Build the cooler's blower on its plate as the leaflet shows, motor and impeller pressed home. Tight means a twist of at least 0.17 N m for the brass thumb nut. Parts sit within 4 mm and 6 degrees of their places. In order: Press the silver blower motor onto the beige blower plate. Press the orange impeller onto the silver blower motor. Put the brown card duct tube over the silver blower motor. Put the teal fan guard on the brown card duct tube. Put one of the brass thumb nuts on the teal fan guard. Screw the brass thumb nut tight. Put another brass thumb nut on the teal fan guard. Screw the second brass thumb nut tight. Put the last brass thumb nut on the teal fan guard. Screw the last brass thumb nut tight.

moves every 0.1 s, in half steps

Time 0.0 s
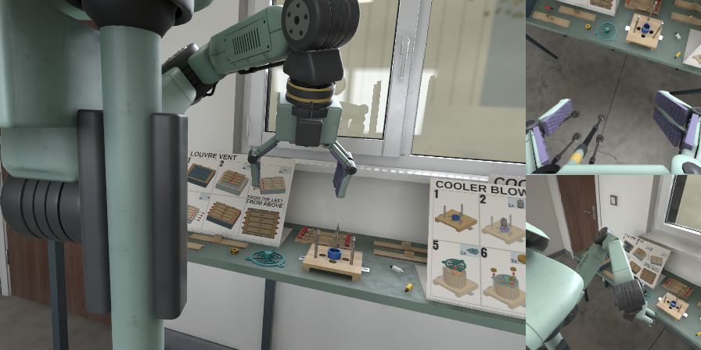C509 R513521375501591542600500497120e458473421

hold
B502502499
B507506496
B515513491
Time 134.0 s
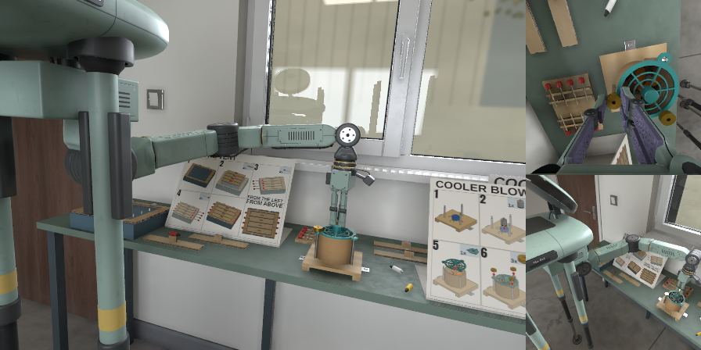C509 R558562472500600500441500419022e470509488

R500500500500620500500
R498500501500618500500
R498500501500618500500
R498500501500618500500
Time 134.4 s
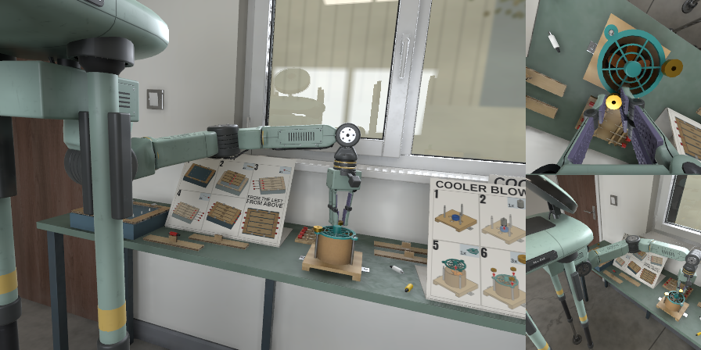C509 R558562472500600500400500496022e470511488

R498500501500618500500
R498500501500620500500e501512502
R498500501500620500500
R498500501500620500500
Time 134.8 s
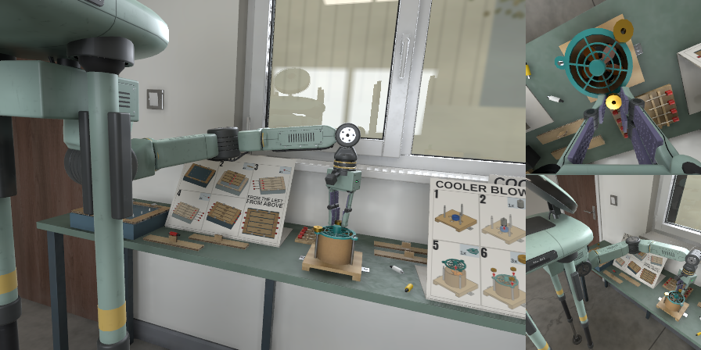C509 R558562472500600500434500575022e470512488

R498500501500616500500
R499500503500594500500
R499500503500570500500
R499500503500538500500
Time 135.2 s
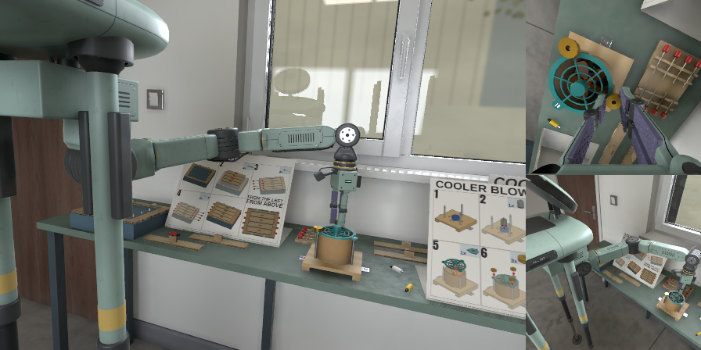C509 R558562472500600500499500600022e470513488

hold
hold
R499500503500474500510
R501500502500444500509
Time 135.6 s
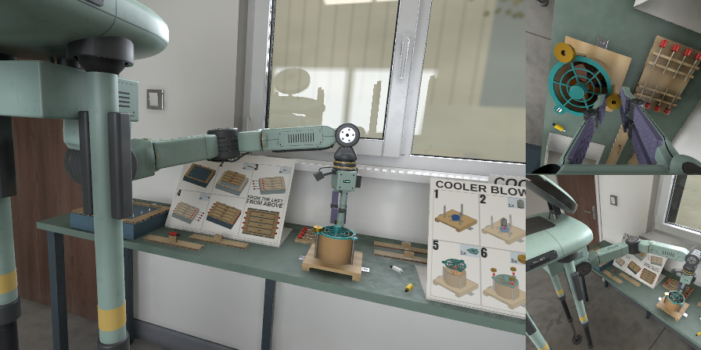C509 R558562472500600500498500600023e470513488

R501500502500414500500
R500500500500392500500
R499500498500384500500
R500500500500382500500
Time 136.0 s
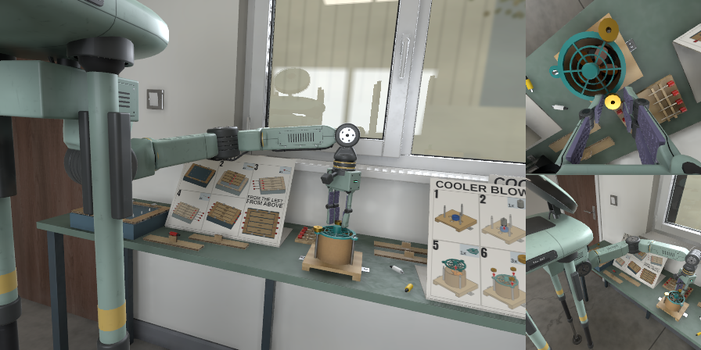C509 R558562472500600500430500572031e470512488

R500500500500382500500
R500500500500380500500e500502500
R502500499499384498500
R502500499499384498500
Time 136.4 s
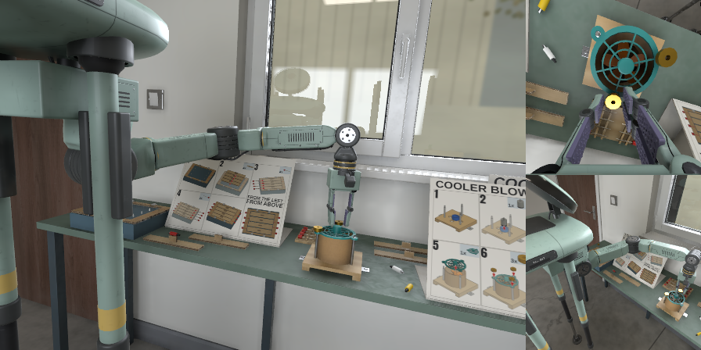C509 R558562472500600500400500492031e470512488

R500500500500380500500
R498500501498380501500
R499500503498380501500
R499500503500382500500
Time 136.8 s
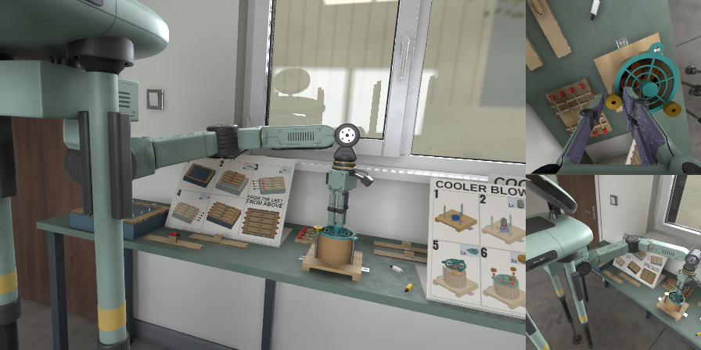C509 R558562472500600499444500417031e469510488

R500500500500380500500
R500498500500380500500
R500498500500380500500
R500500500500382500500
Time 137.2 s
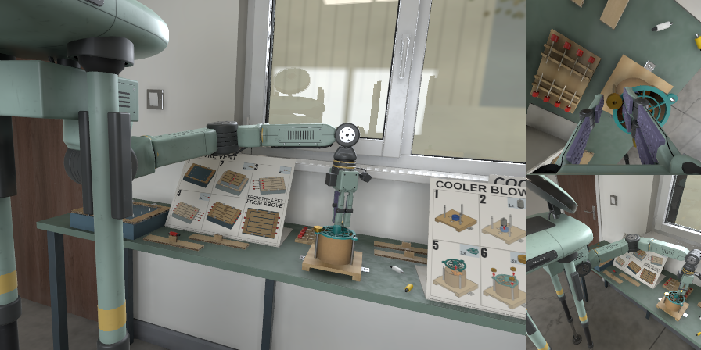C509 R558562472500600500530500405031e469508488

R500502500500382500500
R500500500500382500500e502500499
R499500498500382500500
R499500498500380500500
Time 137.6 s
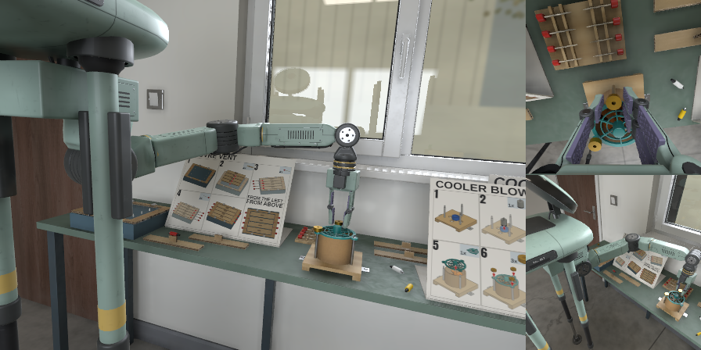C509 R558562472500600500593500463031e469507488

R500498500500380500500
R500500500498382501500
R500500500498380501500
R500500500500386500500
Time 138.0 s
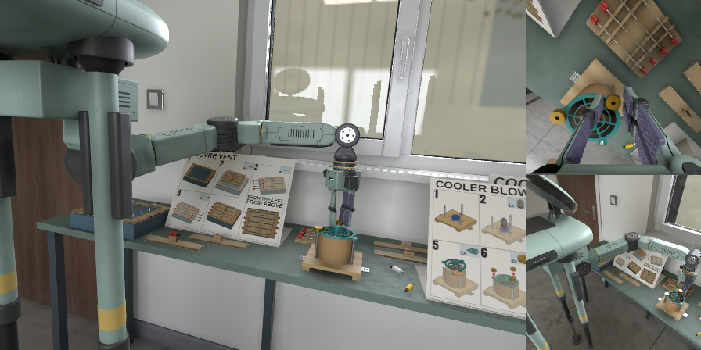C509 R558562472500600500586500550031e469505487

R500500500500406500500
R500500500500436500484
R500500500500488500500
R499500498500540500500
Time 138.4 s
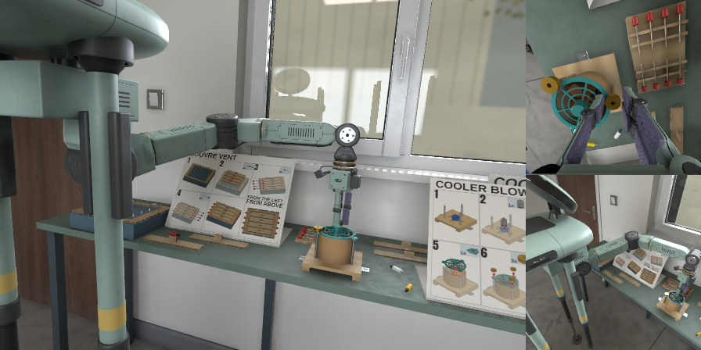C509 R558562472500600500554500584029e469503487

R500500500500580500500
R500500500500604500500
R498500501500616500500
R499500503500618500500
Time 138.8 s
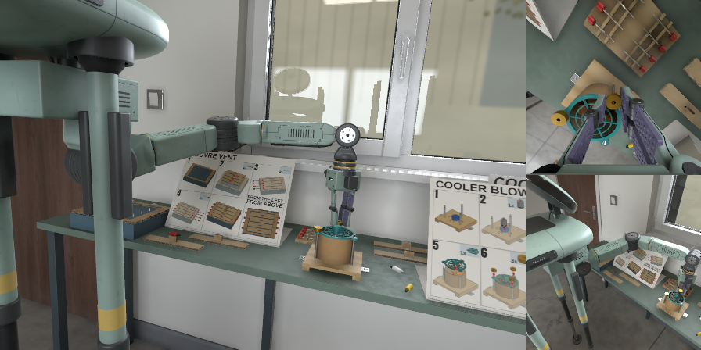C509 R558562472500600500597500526022e469505488

R499500503500618500490
R499500503500620500500
R501500502500616500500
R501500502499620498500
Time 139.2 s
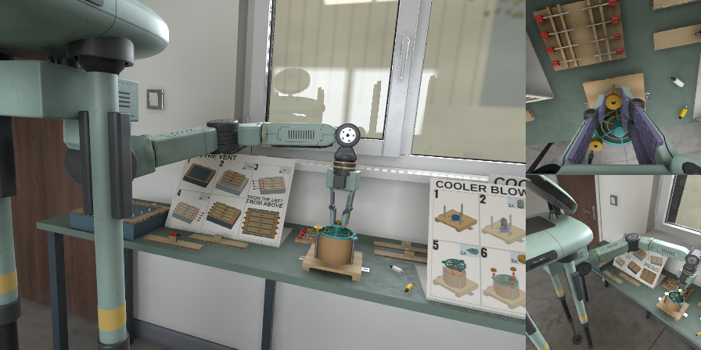C509 R558562472500600500581500442022e469507488

R499500503499618498500
R499500503500620500500
R499500503502620499500
R501498502500618500500
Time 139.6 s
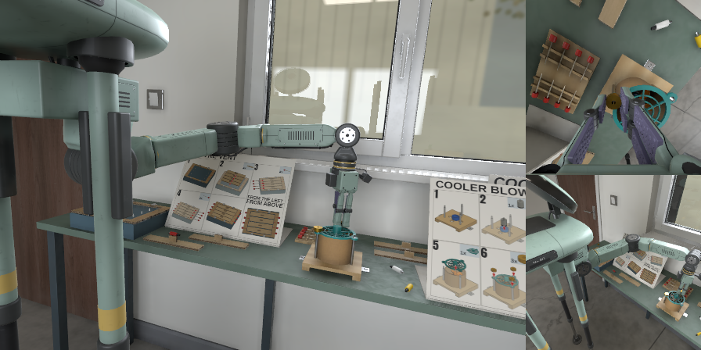C509 R558562472500600500507500400022e469509488

R501498502500620500500
R501498502500622500500
R500498500500620500500
R498498501502616499500
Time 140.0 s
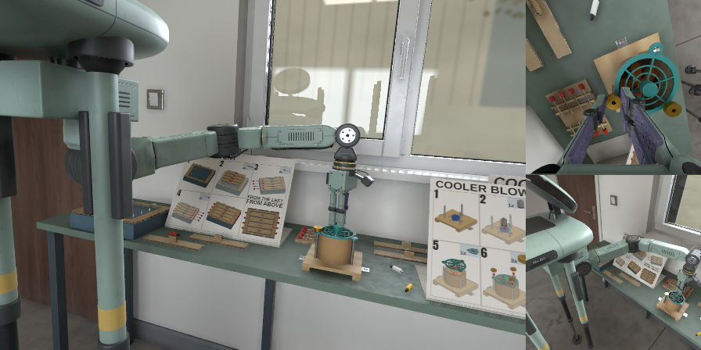C509 R558563472500600499427500432023e470510488

R499498503502616499500
R499498503500618500500
R499498503500618500500
R500498504502618499500
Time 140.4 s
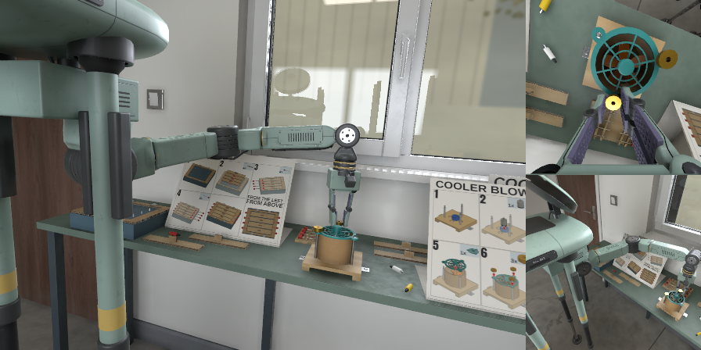C509 R558563472500600499401500512023e470511488

R500498500502596499500
R498498501502570499500
R499498503500536500500
R501498504500512500500
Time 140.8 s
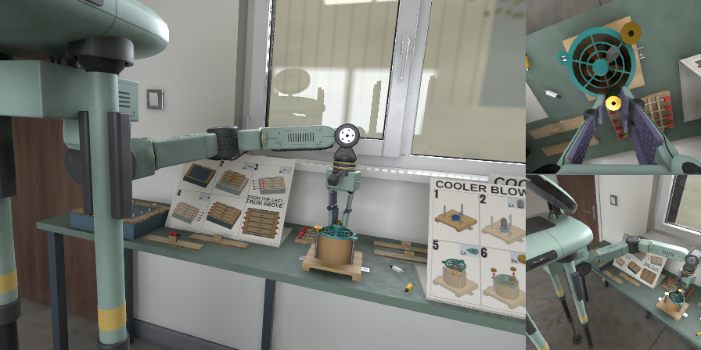C509 R558563472500600499420500561022e470512488

R501498504
hold
R501498504502504499500
R501498504502522499500
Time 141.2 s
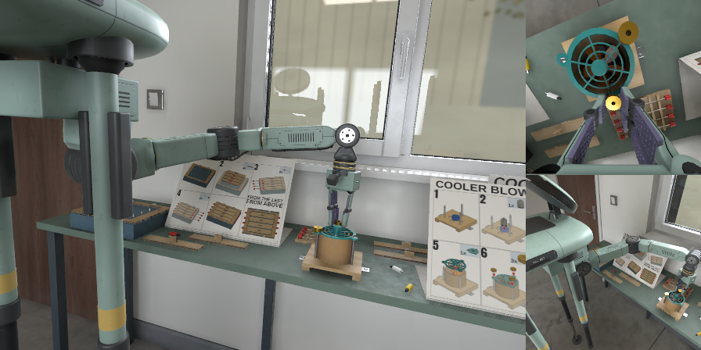C509 R558563472500600499423500564022e470512488

R501498502502546499500e498506501
R501498502502574499500
R500498500500592500500
R498498501500582500500
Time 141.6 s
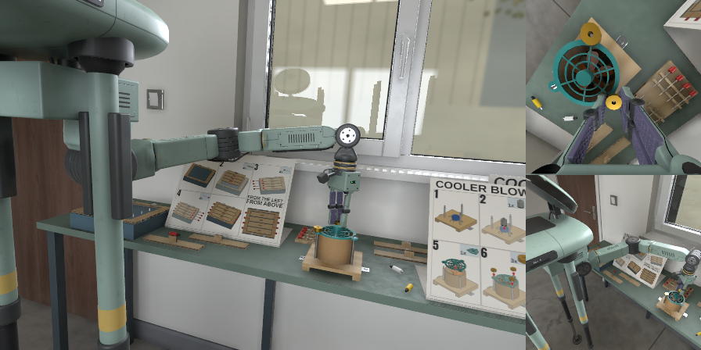C509 R558563472500600500467500595023e470513488

R499498503500562500500
R501498502500532500500
hold
R501498502501502497500
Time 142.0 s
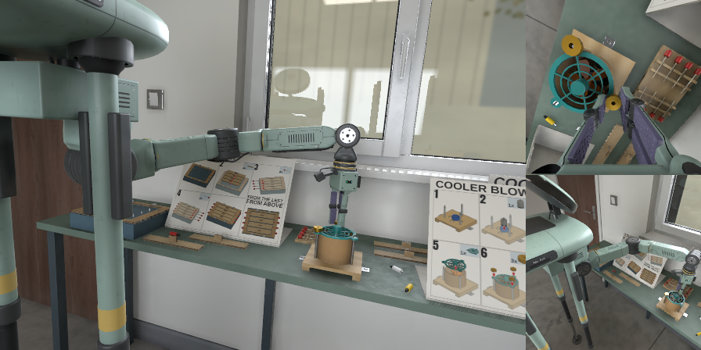C509 R558563472499600500487500599022e470513488

R501498502501502497500
hold
R503498501500500500512
hold
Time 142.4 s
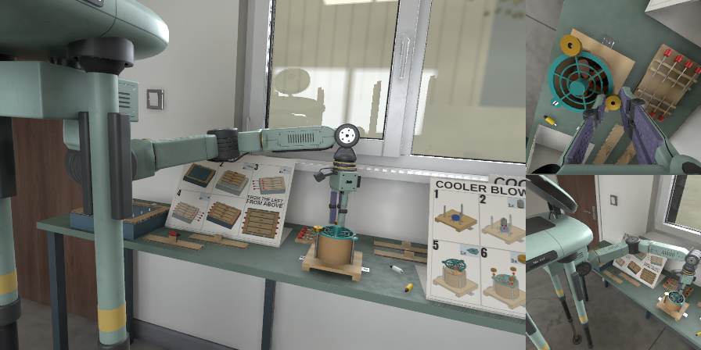C509 R558563472500600500488500599026e470513488

hold
hold
R497496499
R490476502
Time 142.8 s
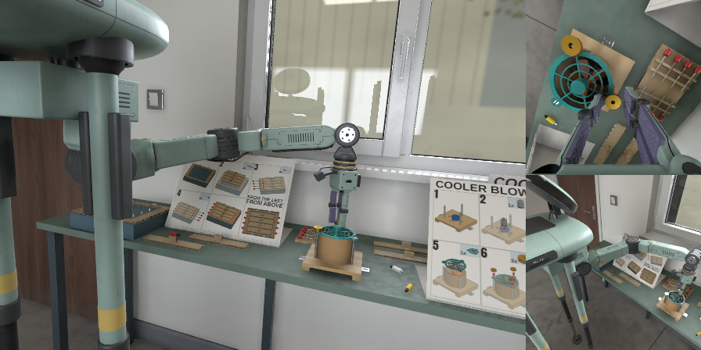C509 R558562472500600500488500599034e470513488

R474456506500498500500
R441456513500492500500
R409468521502486499508
R392484526502476499500
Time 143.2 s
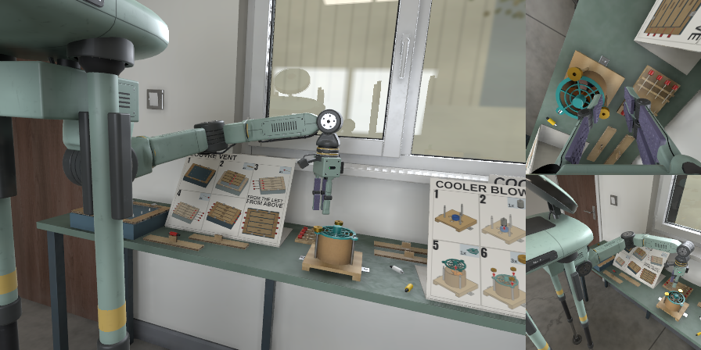C509 R546554475501600501482499598035e459508495

R389498524503466501500
R391504524504456500500e403506543
R396504524504450499500e402502534
R402504524505444496500e399496527
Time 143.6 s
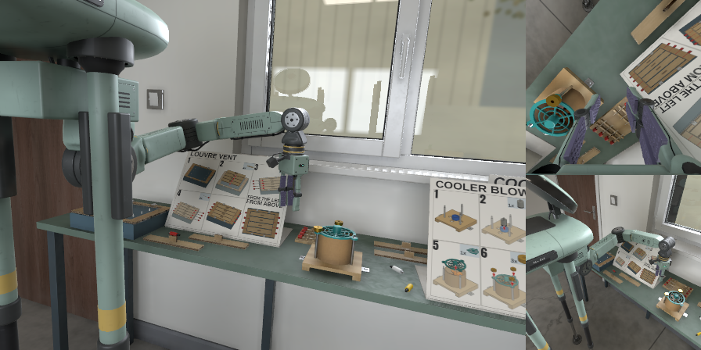C509 R520554481502600505448497585042e437508505

R404504523506438493500e402494519
R409504519506438493500
R411506520505436491500
R409506521506432489500
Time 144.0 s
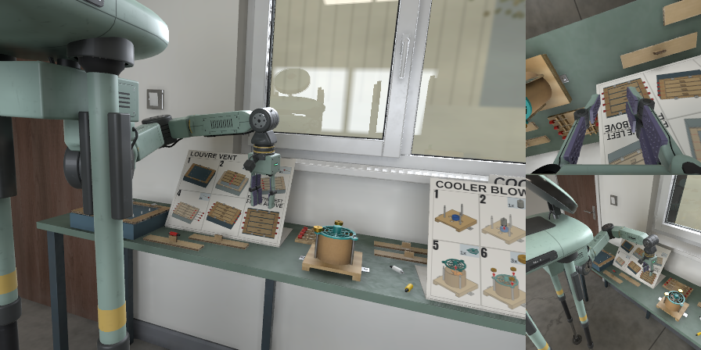C509 R500555485506599512415498552042e415507508

R409504521506434487500
R409502521503436486500
R409504521502434484500
R411504520502434484500e396510477
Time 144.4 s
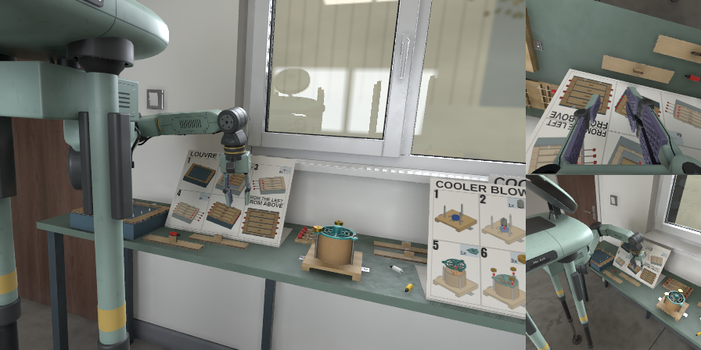C509 R480555490510598520401509505042e391506506

R412504522502436484500e399512469
R412504522502438484500e395516462
R411504520500438483500
R411504520500436483500
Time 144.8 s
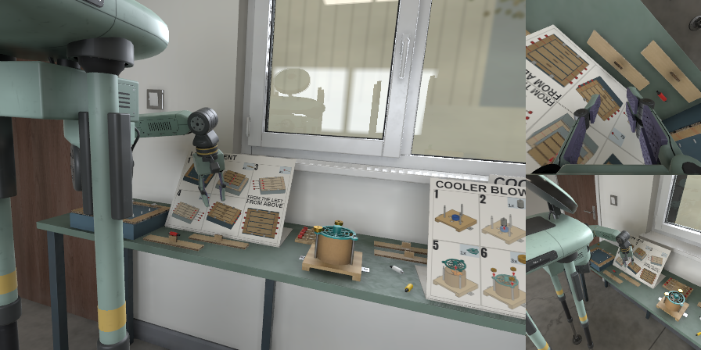C509 R460556494512596526412523459042e368510497

R411504524500436483500
R412504528497438482500
R414504534497438482500
R418504539498438484500
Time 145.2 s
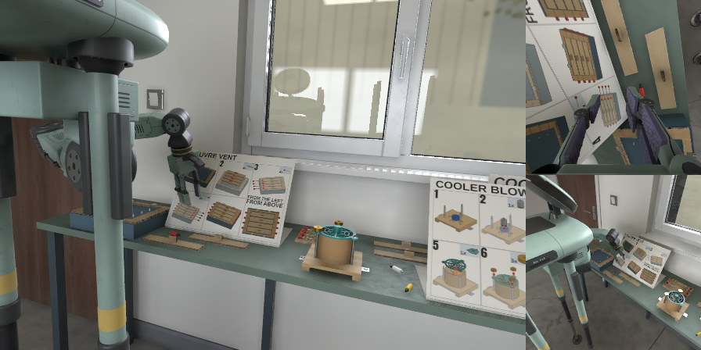C509 R441557501513594530445532423042e347516481

R418502543498438484500e441534431
R420502547495438483500e450532434
R422504552495436483500e459524441
R424504558496436484500e470522452
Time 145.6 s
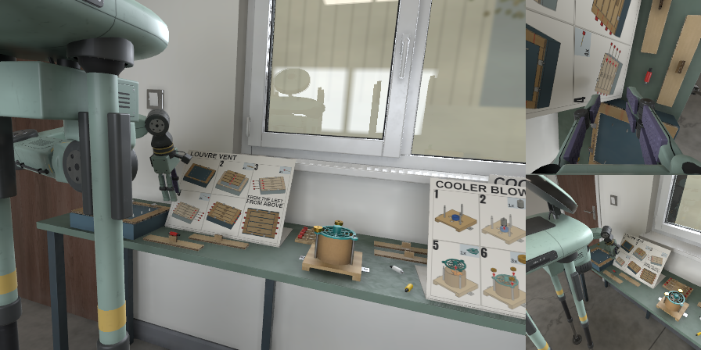C509 R424558512510594533491534406042e335523467

R426504557496436484500
R428504556496438484500
R427504559497436486500
R428502558497436486500
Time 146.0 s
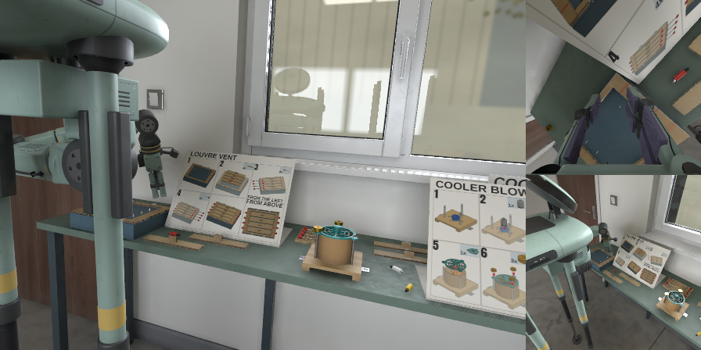C509 R408559524505594533539528413042e331527459

R427502559497436486500
R427504559497436488500
R427504559499436487500
R430504556500438489500
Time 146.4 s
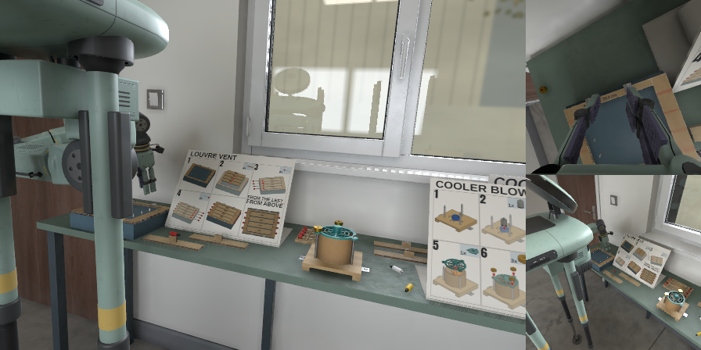C509 R392559537500595532578520441042e330528457

R428502556500436489500
R426502557502436488500
R428502556505438490500e508510514
R427504559505438490500e509510518
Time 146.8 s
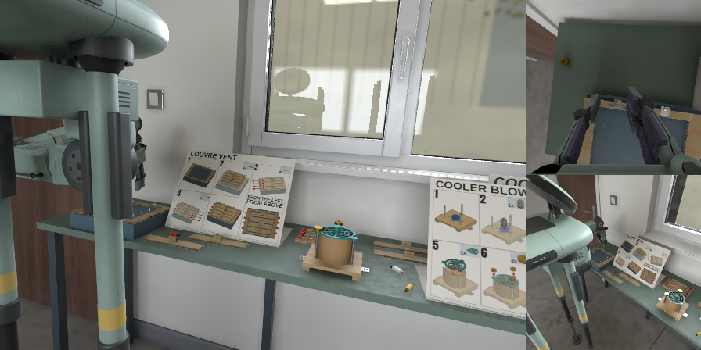C509 R376560550493595531598512485042e331529459

R427504561505444490500
R422502565507450491500
R419504566507454491500
R418514569508460493500
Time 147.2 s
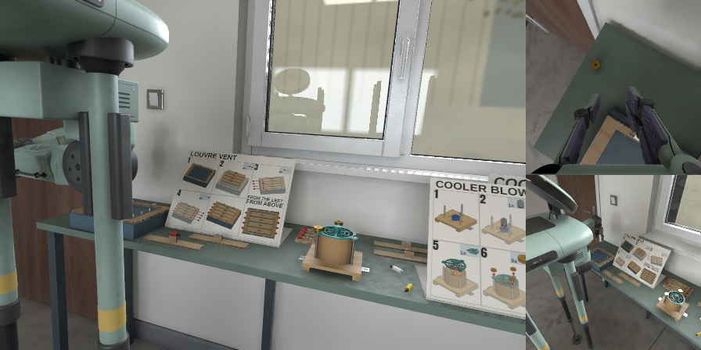C509 R358561564489595530597504523042e334529463

R418526571506468493500
R434546561505480496500
R450562548506488498500
R475556529
